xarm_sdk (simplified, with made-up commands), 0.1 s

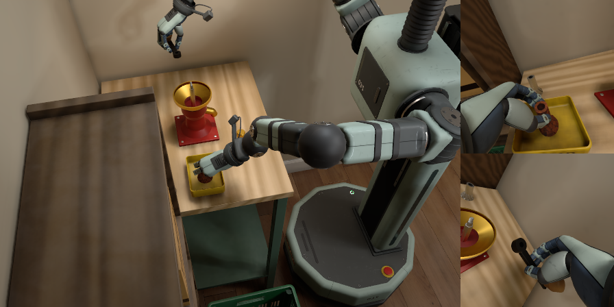R 604 -337 1037, 0 0 -100, 98 21 0, 9, tips 13 28 104, 19 49 105, 5 49 105, -8 36 47. L 571 -9 866, 21 -50 -84, -93 -36 -2, 17, tips 14 -24 104, 20 -54 105, 5 -55 105, -9 -36 47. Base. Camera 623 716 1833, -11 -61 -78, -98 20 -2
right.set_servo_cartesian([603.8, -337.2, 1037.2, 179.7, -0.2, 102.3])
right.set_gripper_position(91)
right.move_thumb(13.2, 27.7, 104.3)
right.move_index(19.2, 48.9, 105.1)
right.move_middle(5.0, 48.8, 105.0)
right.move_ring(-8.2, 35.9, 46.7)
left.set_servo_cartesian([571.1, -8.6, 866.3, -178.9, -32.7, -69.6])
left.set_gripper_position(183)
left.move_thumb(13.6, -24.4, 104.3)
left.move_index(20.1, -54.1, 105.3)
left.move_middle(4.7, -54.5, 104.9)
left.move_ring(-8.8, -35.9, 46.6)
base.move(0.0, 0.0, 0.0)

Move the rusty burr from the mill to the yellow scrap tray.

right.set_servo_cartesian([603.4, -337.2, 1037.8, 179.7, -0.2, 102.3])
right.set_gripper_position(0)
right.move_thumb(16.2, 49.1, 95.2)
right.move_index(17.9, 37.3, 100.3)
right.move_middle(4.5, 40.0, 100.8)
left.set_servo_cartesian([570.1, -9.2, 862.5, -178.8, -32.7, -69.6])
left.set_gripper_position(27)
left.move_thumb(13.6, -33.4, 102.3)
left.move_index(19.1, -49.1, 104.3)
left.move_middle(4.7, -50.5, 103.9)
left.move_ring(-8.8, -36.0, 46.5)
base.move(-0.1, 0.2, 0.0)
